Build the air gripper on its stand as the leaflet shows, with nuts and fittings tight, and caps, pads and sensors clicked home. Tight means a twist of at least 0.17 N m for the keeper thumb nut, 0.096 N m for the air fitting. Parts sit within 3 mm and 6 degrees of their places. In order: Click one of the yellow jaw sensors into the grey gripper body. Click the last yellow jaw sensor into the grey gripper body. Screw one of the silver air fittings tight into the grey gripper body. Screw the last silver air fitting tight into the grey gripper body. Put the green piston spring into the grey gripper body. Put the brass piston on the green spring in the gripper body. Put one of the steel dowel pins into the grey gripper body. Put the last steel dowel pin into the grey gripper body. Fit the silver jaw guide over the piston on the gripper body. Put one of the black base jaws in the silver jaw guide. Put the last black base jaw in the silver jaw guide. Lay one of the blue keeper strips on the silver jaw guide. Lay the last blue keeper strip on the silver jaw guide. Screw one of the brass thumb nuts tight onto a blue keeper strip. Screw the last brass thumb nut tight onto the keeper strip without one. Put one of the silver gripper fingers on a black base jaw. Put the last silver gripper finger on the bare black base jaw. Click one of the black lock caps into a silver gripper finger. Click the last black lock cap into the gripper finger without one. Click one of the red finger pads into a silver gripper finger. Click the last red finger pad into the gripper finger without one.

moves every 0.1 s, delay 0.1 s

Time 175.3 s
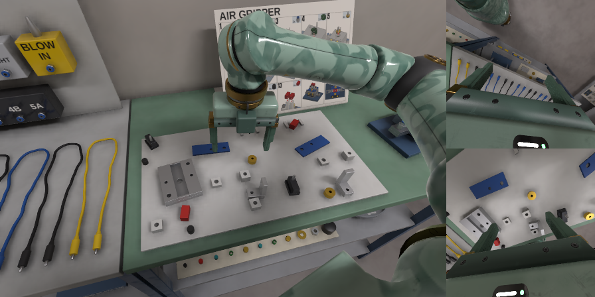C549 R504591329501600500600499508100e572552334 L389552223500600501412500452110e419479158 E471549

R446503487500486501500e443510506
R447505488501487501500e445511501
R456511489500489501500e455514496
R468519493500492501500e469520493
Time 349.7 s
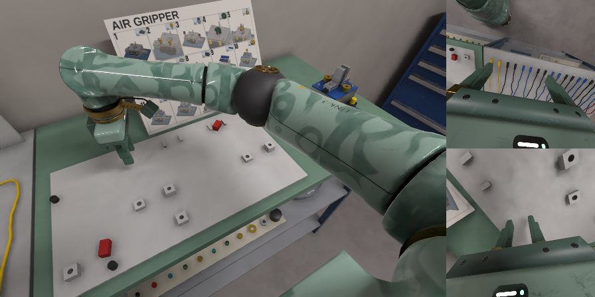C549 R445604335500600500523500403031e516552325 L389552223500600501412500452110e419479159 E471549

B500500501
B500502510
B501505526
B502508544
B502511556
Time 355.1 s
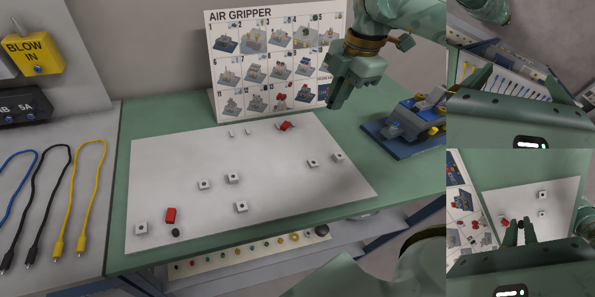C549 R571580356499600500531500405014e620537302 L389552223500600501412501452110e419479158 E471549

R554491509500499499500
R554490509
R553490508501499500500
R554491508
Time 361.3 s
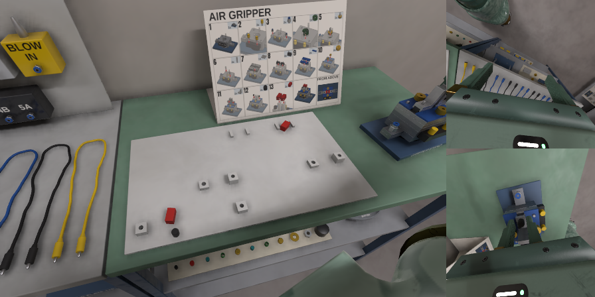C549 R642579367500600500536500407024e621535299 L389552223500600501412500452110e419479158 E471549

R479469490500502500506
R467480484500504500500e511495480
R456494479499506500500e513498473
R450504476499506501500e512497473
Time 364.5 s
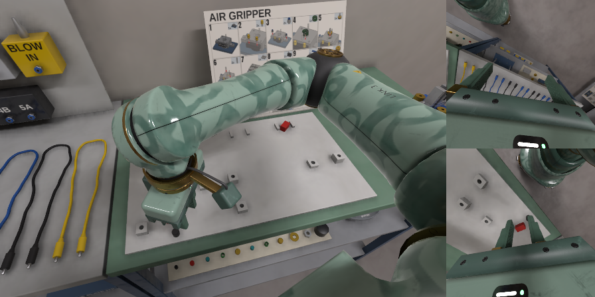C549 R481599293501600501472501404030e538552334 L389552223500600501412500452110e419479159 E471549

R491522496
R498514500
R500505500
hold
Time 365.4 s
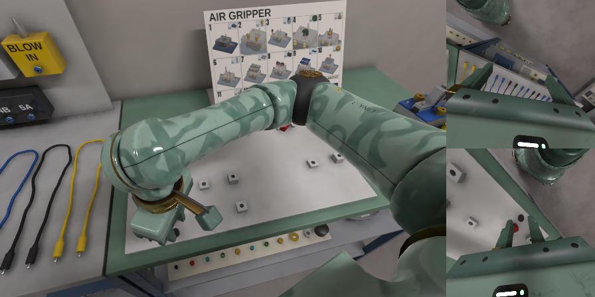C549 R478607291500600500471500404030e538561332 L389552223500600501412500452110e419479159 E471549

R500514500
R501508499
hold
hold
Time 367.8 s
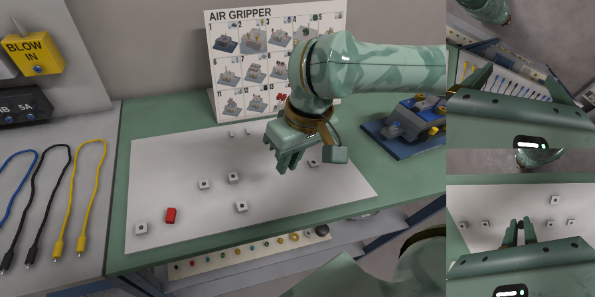C549 R537590319499600500407499464014e610540314 L389552223500600501412501452110e419479158 E471549

R546486522500520499500
R546486522500520499500
R545486522500520500500
R545486522500519500500
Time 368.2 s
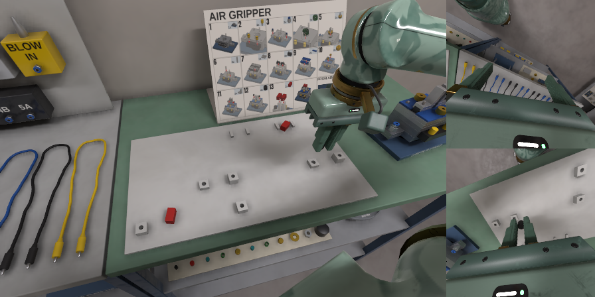C549 R557584328499600500400499493014e622536298 L389552223500600501412501452110e419479158 E471549

R546486521500519499500
R545486521500520499500
R545486522500520500500
R545486522500520500500
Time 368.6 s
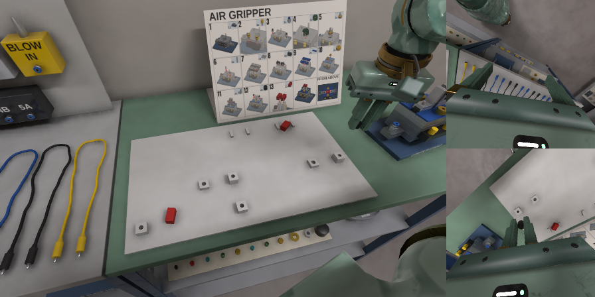C549 R576578338499600499402499522014e627534287 L389552223500600501412501452110e419479158 E471549

R545486521500519499500e504499490
R545486521500519499500e502501495
R545486521501520499500
R545486522501520499500
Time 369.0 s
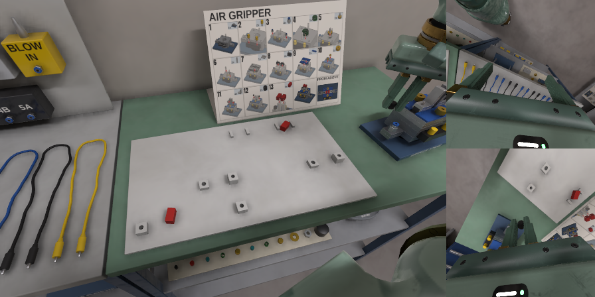C549 R595573347499600500413500549014e628533284 L389552223500600501412500452110e419479158 E471549

R545486522500520499500
R544487522500520500500
R544488521500519500500
R540494519500517499500e495505513
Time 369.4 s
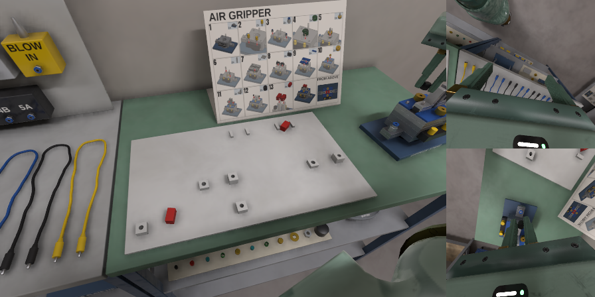C549 R615567356499600499431500572014e627532287 L389552223500600501412501452110e419479158 E471549

R533503516500514499500
R520512511501509499500
R509517505501504499500
R502511502
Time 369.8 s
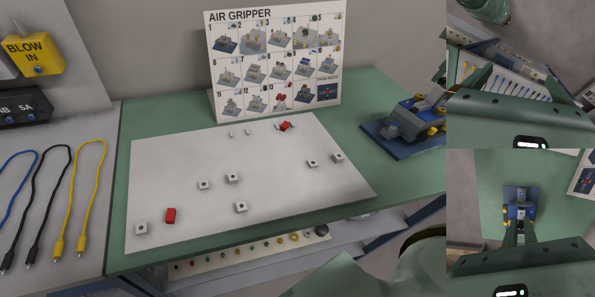C549 R624572360500600500442500581014e626534290 L389552223500600501412501452110e418479159 E471549

hold
hold
hold
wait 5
R500506500
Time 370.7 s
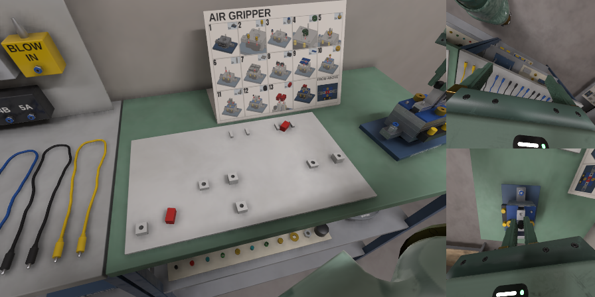C549 R624572361500600500442500581014e626534290 L389552223500600501412500452110e418479159 E471549

R499512500
R500514499
R500514499
R500514500
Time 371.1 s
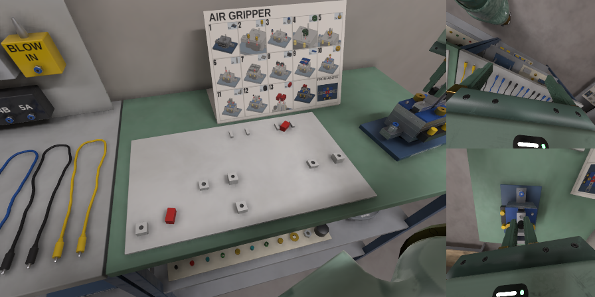C549 R624578360500600500442500581014e626534289 L389552223500600501412500452110e418479159 E471549

R500514500
R500511500
R500507500
hold
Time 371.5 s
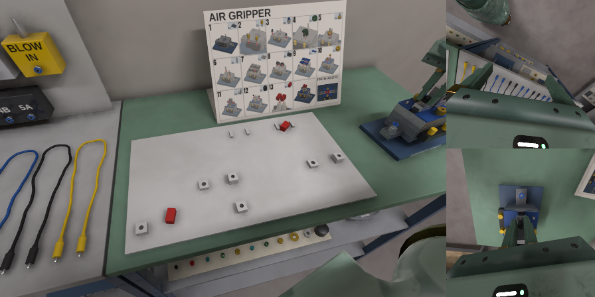C549 R624583360500600500442500581014e627534288 L389552223500600501412500452110e418479159 E471549

R500501500
hold
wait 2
R500503499
R500506499
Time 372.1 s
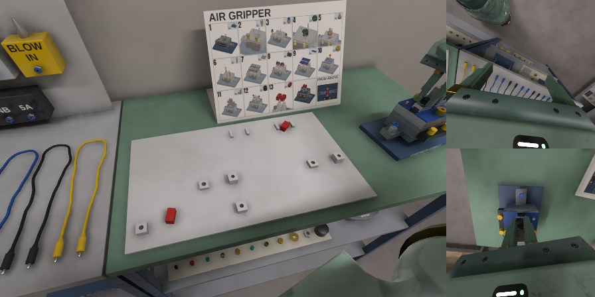C549 R624583361500600500442500581014e627534288 L389552223500600501412500452110e418479159 E471549

R500508500
R501509500
R501510500
R501508500
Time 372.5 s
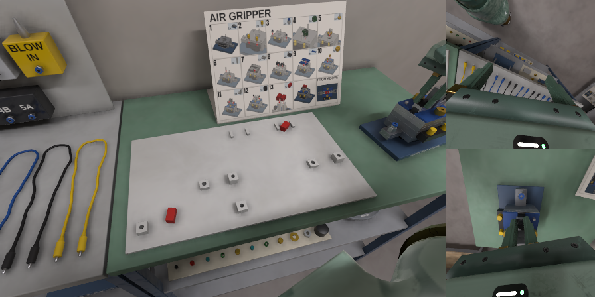C549 R624585361500600501442499581014e627534288 L389552223500600501412501452110e419479159 E471549

R500502500
R500497500
R500495500
hold
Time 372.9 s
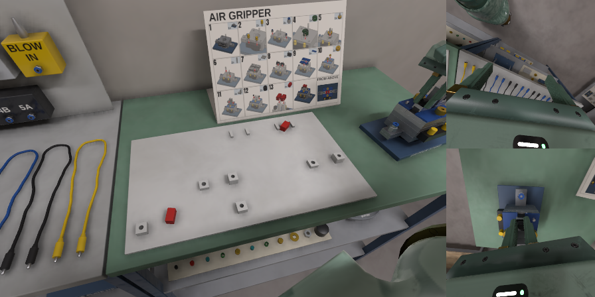C549 R624584360500600500442500581014e626534288 L389552223500600501412500452110e418479158 E471549

hold
R500498499
R500500499500501499510
hold
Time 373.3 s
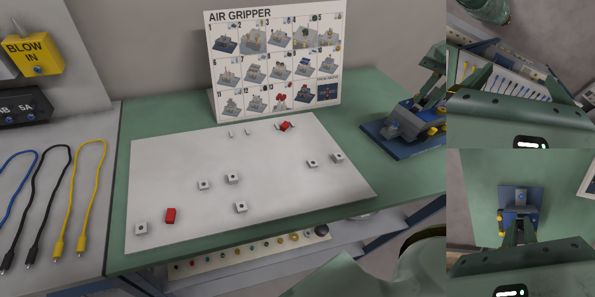C549 R624585360500600500442500582024e627534288 L389552223500600501412500452110e418479159 E471549

R500500500500500500500
hold
R500498500
R499487499500499500500
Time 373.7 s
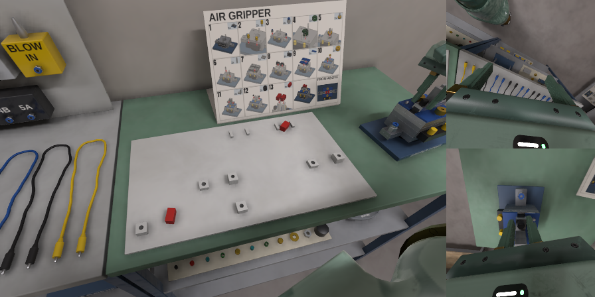C549 R624584361500600500442500581024e627534288 L389552223500600501412500452110e418479159 E471549

R494478497500497500519
R481482491500491500500
R467492486500485500500e503501493
R460500484500481500500e503502492
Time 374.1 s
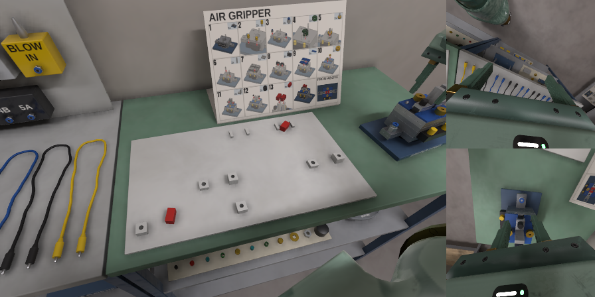C549 R616578357500600500432500574043e627533287 L389552223500600501412500452110e418479159 E471549

R458504484500480500500e502501495
R458506483499481500500e501500497
R458506482499480500500e500500500
R458506482499480500500e499502503
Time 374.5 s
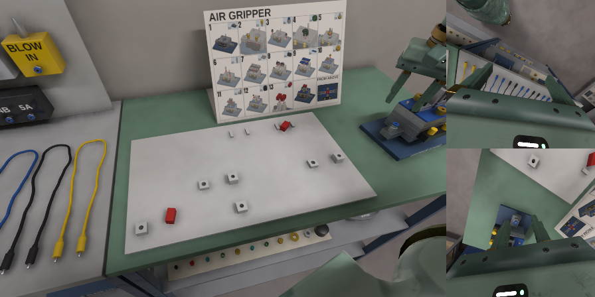C549 R599579350501600500414501551043e628533285 L389552223500600501412500452110e419479159 E471549

R457505483500480501500e498504506
R457506483500480501500
R457506483499480501500
R457506483499480500500
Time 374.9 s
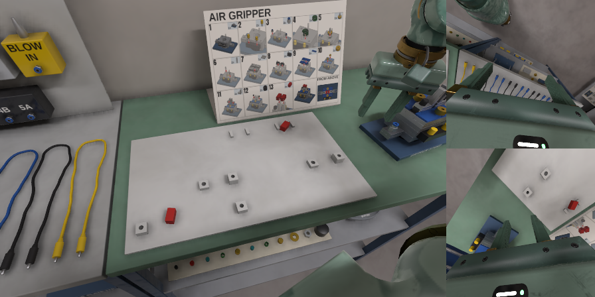C549 R581582343501600500403500524043e627535288 L389552223500600501412500452110e419479159 E471549

R457505483500480500500
R458505483500480501500
R458505482499480501500
R458505483499481500500
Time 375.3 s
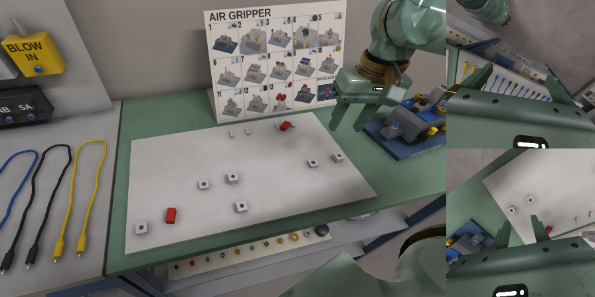C549 R562584336500600500400500494043e623536297 L389552223500600501412500452110e419479159 E471549

R458506483500481500500
R458506483500480501500
R459505483500480501500
R459505483500481500500
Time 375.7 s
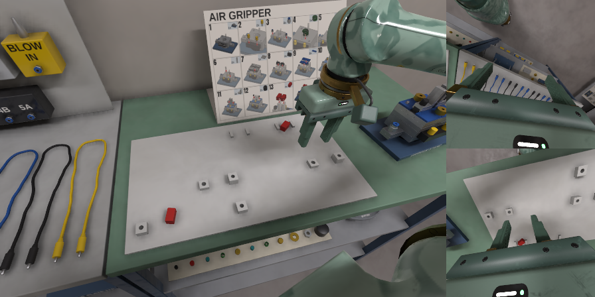C549 R545587329500600500406500466043e614539310 L389552223500600501412500452110e419479159 E471549

R458505483500481500500e466506533
R458505483500480500500
R459504483500480500500
R459505483499480501500
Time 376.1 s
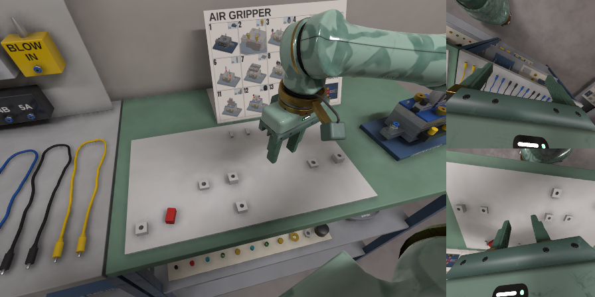C549 R527589322501600500420501440043e598542324 L389552223500600501412500452110e419479158 E471549

R459505483499481501500
R458505483500481500500
R458505483500481500500
R459505483500481501500
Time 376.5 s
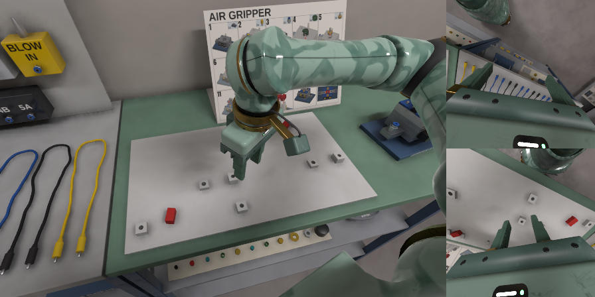C549 R509591315501600500440501420043e577545333 L389552223500600501412500452110e419479158 E471549

R459505483500480501500e451512509
R459505484500480501500e452513506
R458505483500480501500e451512502
R459505484500481501500e453511499
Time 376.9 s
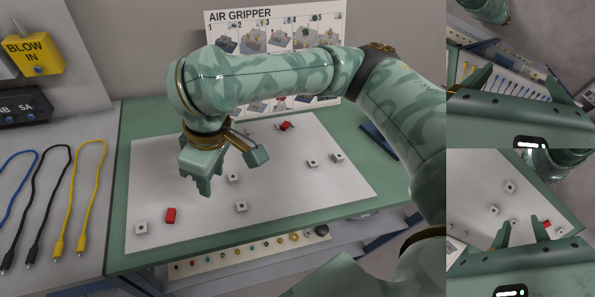C549 R491594307501600500467500406043e556550336 L389552223500600501412500452110e419479158 E471549

R460506484500481501500e455511495
R463511484500482501500e459515492
R467515487500485501500e465519490
R480520492500491501500e481522491
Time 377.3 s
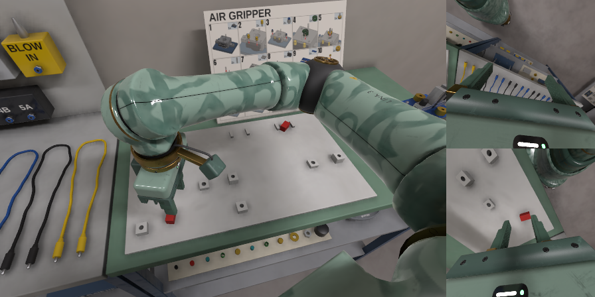C549 R473599300501600500494500400043e538555333 L389552223500600501412500452110e419479159 E471549

R491521497500496501500e494521493
R499514500e501514496
Re501506498
hold
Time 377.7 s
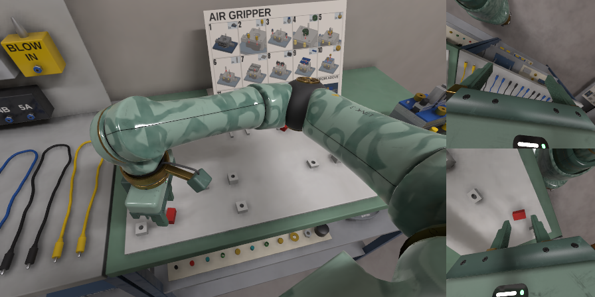C549 R472604300500600500496500400043e536561331 L389552223500600501412500452110e419479158 E471549

hold
hold
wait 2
R500508501
R500517502500499500500
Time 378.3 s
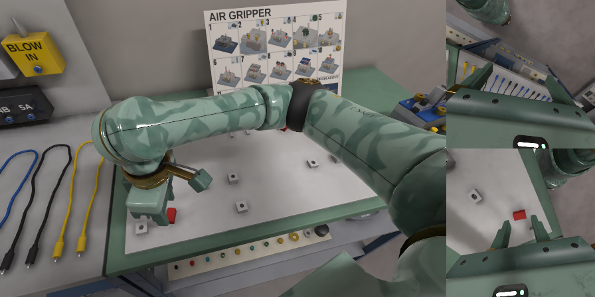C549 R472604300500600500496500400043e537562331 L389552223500600501412500452110e419479159 E471549

R500518501
R500515500
R500508499
hold
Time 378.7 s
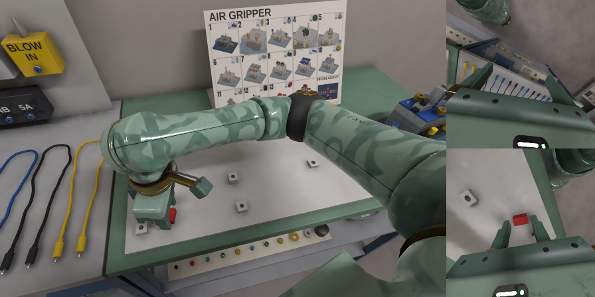C549 R472612301500600500496500400043e538567329 L389552223500600501412500452110e419479158 E471549

hold
R501500500500500500460
R500500500500500500460
R500500500500500500461
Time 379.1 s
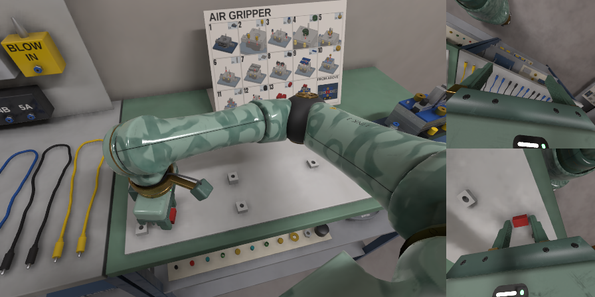C549 R472612301500600500496500400028e538567329 L389552223500600501412500452110e419479159 E471549

hold
R504495501
R511487504
R523483508500499500500e521489508
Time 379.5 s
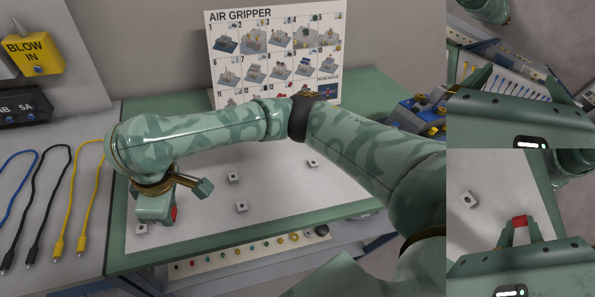C549 R474610301500600500496500400029e540565330 L389552223500600501412501452110e419479159 E471549

R537484514500497500500e537490509
R546486518500496500500e548490507
R549486520500497499500e552488504
R549486519500497499500e553487500
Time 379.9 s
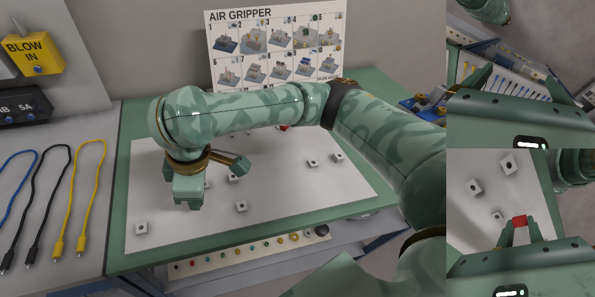C549 R494602309499600500501500400029e559561333 L389552223500600501412501452110e419479158 E471549

R549486519500496499500e554487495
R550486519500496499500e555488490
R550486519500497499500
R549486519500497499500
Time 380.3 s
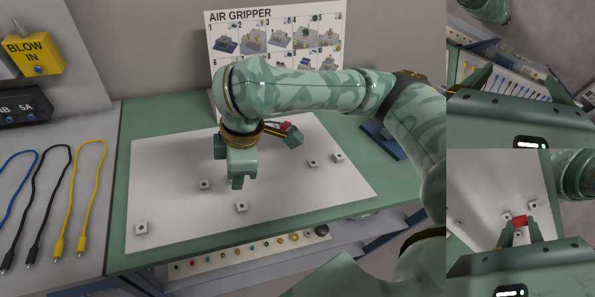C549 R513597317499600500506500400029e583556329 L389552223500600501412501452110e418479158 E471549

R549486520500497499500
R549486519500497499500
R549486519500497500500
R550486520500496500500
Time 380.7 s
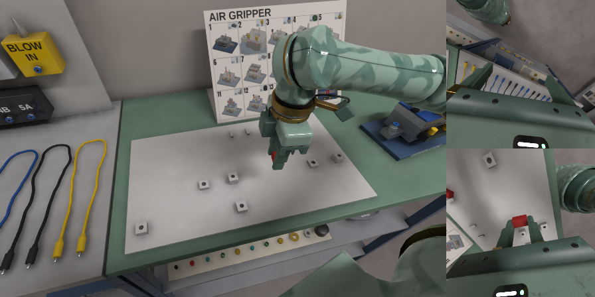C549 R536590326499600500512500401029e605548318 L389552223500600501412501452110e419479158 E471549

R550485520500496499500
R549485519501497499500
R548486519501497500500
R549485519500497500500
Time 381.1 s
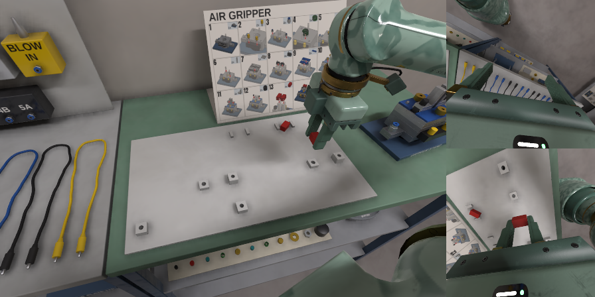C549 R555585333500600500516500401029e620537302 L389552223500600501412501452110e419479158 E471549

R549485520500497500500
R548486520501496500500
R549486519501496499500
R549485519501497499500
